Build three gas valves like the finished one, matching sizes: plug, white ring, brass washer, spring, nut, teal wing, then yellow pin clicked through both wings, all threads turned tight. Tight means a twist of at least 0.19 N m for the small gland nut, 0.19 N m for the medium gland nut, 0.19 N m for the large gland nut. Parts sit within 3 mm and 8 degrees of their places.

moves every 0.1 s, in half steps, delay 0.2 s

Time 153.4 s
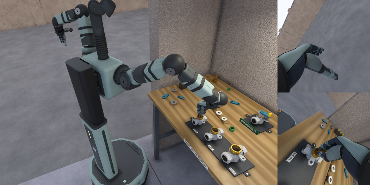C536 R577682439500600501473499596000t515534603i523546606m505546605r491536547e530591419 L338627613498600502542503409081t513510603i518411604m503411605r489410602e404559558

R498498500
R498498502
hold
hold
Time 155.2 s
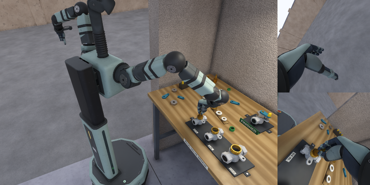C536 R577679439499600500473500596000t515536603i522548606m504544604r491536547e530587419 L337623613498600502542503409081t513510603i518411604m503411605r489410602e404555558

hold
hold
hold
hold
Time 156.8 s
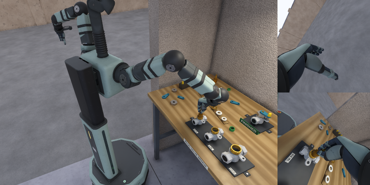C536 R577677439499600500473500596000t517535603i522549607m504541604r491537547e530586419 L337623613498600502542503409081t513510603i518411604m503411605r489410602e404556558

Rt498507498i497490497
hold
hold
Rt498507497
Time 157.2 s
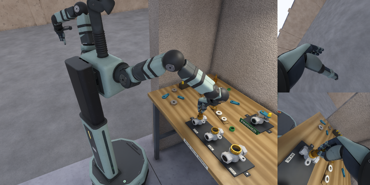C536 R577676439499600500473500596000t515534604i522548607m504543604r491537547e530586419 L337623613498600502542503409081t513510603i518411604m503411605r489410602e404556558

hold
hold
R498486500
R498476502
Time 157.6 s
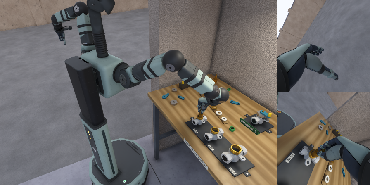C536 R577676439499600500473500596000t515534604i522547607m504543604r491537547e529586419 L337623613498600502542503409081t513510603i518411604m503411605r489410602e404556558

R502476510
R505482519
R512488535t498509497
R520494548t499510496i496490496m500496498
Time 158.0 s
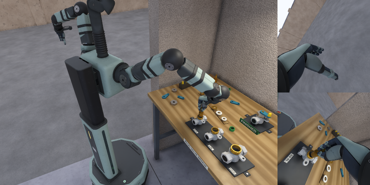C536 R578672441499600500473500596000t515534604i522547607m504543604r491537547e529585420 L337623613498600502542503409081t513510603i518411604m503411605r489410602e404556558

R522500551t499511496
R520506551
R518512550t499511496m500495498
R519518546i496489496
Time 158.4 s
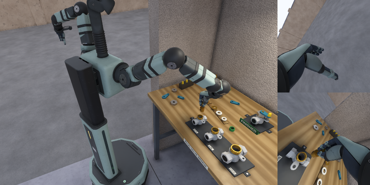C536 R582673452499600500473500596000t515535604i522547606m504543604r491537547e532586424 L338623613498600502542503409081t513510603i518411604m503411605r489410602e404556558

R519524546
R519526544500500498500e532522535
R519528542e537522555
R516530538e541528564
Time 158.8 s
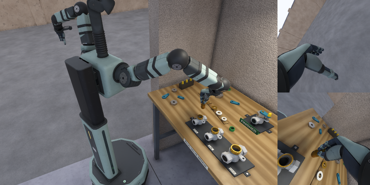C536 R586677460499600500474499596000t515535604i522547607m504542604r491537547e538590429 L337623613498600502542503409081t513510603i518411604m503411605r489410602e404556558

R510532527e535532553
R504534514e526534538
R499534504e520532525
R496532501e517530520
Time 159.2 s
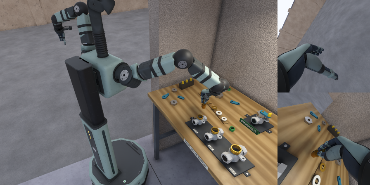C536 R589686467499600500473500596000t515535604i522547607m504542604r491537547e546597440 L338623613498600502542503409081t513510603i518411604m503411605r489410602e404556558

R498520500
hold
hold
hold
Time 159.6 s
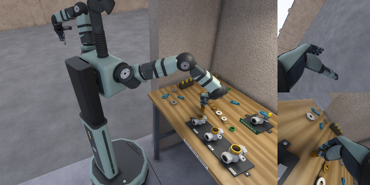C536 R589690467499600500473500596000t515535604i522547607m504542604r491537547e548601443 L337623613498600502542503409081t513510603i518411604m503411605r489410602e404556558

hold
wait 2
R498502498
R498506498
R498506500
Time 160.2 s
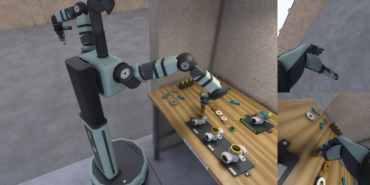C536 R589691467499600500474500596000t515535604i522547607m504542604r491537547e548601443 L337623613498600502542503409081t513510603i518411604m503411605r489410602e404556558

R498504500e506510509
R498504500
R498504500
hold
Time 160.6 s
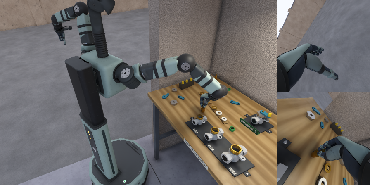C536 R589693467499600500474500596000t515535604i522547607m504542604r491537547e549603444 L337623613498600502542503409081t513510603i518411604m503411605r489410602e404556558

hold
hold
hold
hold
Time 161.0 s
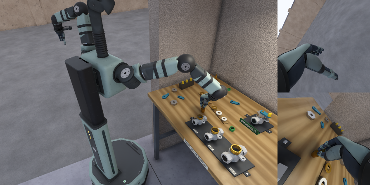C536 R589693467499600500474500596000t515535604i522547607m504542604r491537547e549603444 L337623613498600502542503409081t513510603i518411604m503411605r489410602e404556558

hold
R498502498
R498504498
R498506500
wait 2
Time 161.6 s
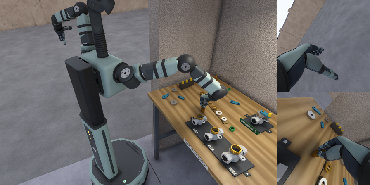C536 R589693467500600501474499596000t515534604i522547606m504541604r491537547e549603444 L337623613498600502542503409081t513510603i518411604m503411605r489410602e404556558

hold
hold
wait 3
R498502498
Rm501497498
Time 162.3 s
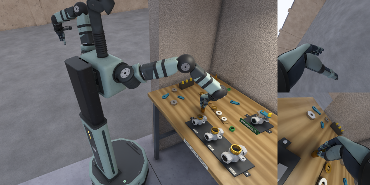C536 R589693467500600500474499596000t516534604i522547606m504541604r491537547e549603444 L337623613498600502542503409081t513510603i518411604m503411605r489410602e404556558

R498500498t498506497i498495497m501501499r500499502
Rt497495500i498503499m501509501r500499504
Rt497488500i499509499m501514501r501497506
Rt497486501i499509499m501515502r500499505
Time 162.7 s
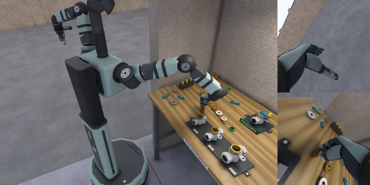C536 R589693467499600500474499596000t515534603i522549606m504543603r491536549e549603444 L337623613498600502542503409081t513510603i518411604m503411605r489410602e404556558

Rt499490501m501514502r500499504
Ri497502499m501511502r500500503
Ri496499499m501509502
Ri496497498
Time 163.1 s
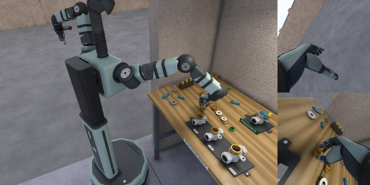C536 R589693467499600500474500596024t512522604i523561606m505556604r491534554e549603444 L337623613498600502542503409081t513510603i518411604m503411605r489410602e404556558

R498494500i496495498m502506502
R498490500i496493498
Ri496491499
Ri496490499
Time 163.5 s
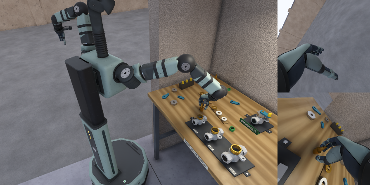C536 R589692467499600500474500596028t513521605i521564605m504559605r492534555e549603444 L337623613498600502542503409081t513510603i518411604m503411605r489410602e404556558

Ri496488498m503504501
Ri496487498
Ri496487498
Ri496486498m503505502
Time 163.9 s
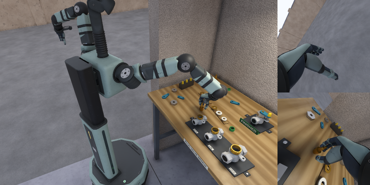C536 R589692467499600500474500596026t513521605i521562606m504557605r492534555e549603444 L337623613498600502542503409081t513510603i518411604m503411605r489410602e404556558

Ri496486497
Ri496485497m504506502
Ri497486496
hold
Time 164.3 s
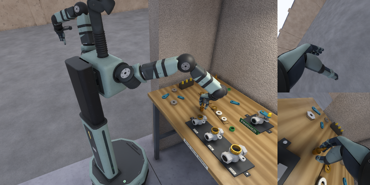C536 R589692467499600500474500596024t513521605i520559606m504556606r492534555e549603444 L337623613498600502542503409081t513510603i518411604m503411605r489410602e404556558

hold
Ri501505502m499497499
Ri502509503m497496499
Ri502509503m497496499
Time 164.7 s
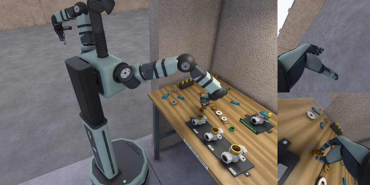C536 R589692467499600500474500596021t513521605i518550604m507560606r492534555e549602444 L337623613498600502542503409081t513510603i518411604m503411605r489410602e404556558

hold
Ri501502500m500499499
hold
hold
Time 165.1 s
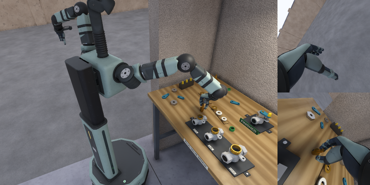C536 R589692467499600500474500596023t513521605i520557606m505557605r492534555e549602444 L337623613498600502542503409081t513510603i518411604m503411605r489410602e404556558

hold
hold
hold
hold
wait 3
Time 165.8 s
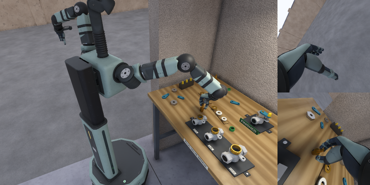C536 R589692467499600500474500596023t513521605i520557605m506557605r492534555e549603444 L337623613498600502542503409081t513510603i518411604m503411605r489410602e404556558

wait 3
R496498503
R493498505
R491498507
R491498507
hold
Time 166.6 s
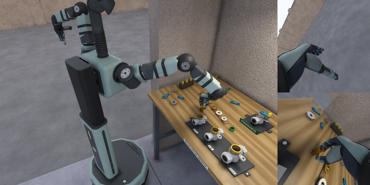C536 R589692468499600500474499596023t513521605i520557605m506557605r492534555e548602445 L337623613498600502542503409081t513510603i518411604m503411605r489410602e404556558

hold
hold
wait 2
R498498500
hold
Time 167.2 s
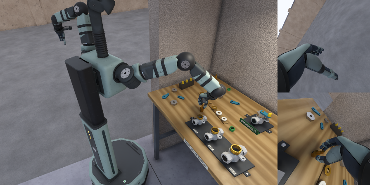C536 R588692469499600500474499596023t513521605i520557605m506557605r492534555e548601446 L337623613498600502542503409081t513510603i518411604m503411605r489410602e404556558

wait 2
Rt500504500i500497500m500497500
Rt500505500i500495500m500495500
Rt500505500i500495500
Rt500505500i500495500m500495500
Rt500504500i500495500m500495500
Rt500504500i500495500m500495500
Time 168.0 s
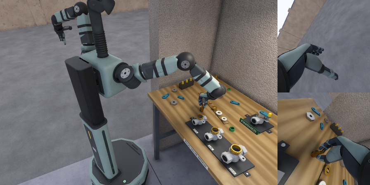C536 R588692469499600500474499596013t513526605i520552605m506552605r492534555e548601446 L337623613498600502542503409081t513510603i518411604m503411605r489410602e404556558

Rt500505500i500495500m500495500
Rt500503500i500494500m499500500
Rt500501500i500496500m500499500
Rt500505498i499498499m500497499
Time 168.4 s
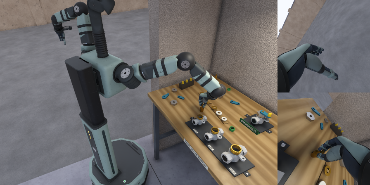C536 R588692469499600500474499596006t513529605i521547606m506549606r492534555e548601446 L337623613498600502542503409081t513510603i518411604m503411605r489410602e404556558

Rt501510497i498497498m500494498r500500498
hold
Rt501508497r500500497
hold
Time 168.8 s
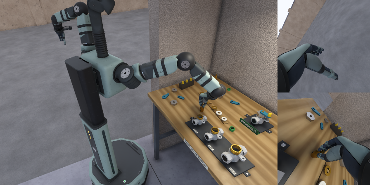C536 R588692469499600500474500596004t513530605i520546605m505548606r492534554e548601446 L337623613498600502542503409081t513510603i518411604m503411605r489410602e404556558

Rr500500498
Rr500500498
hold
Rt500508498r500500498
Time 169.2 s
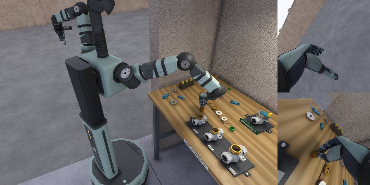C536 R588692469499600500474499596004t513530604i520546605m505548606r492534550e548601446 L337623613498600502542503409081t513510603i518411604m503411605r489410602e404556558

hold
Rr500501498
R498496500
R498492500
R498482498r500501499
R498466498
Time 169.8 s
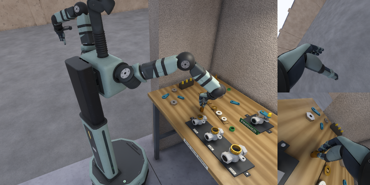C536 R588691469499600500474499596004t513530605i520546605m505548606r492535549e548601446 L337623613498600502542503409081t513510603i518411604m503411605r489410602e404556558

R498454498
R496446501
R496458501t500509497m500495497r500500499
R498478498t500511496i499496498m499494496
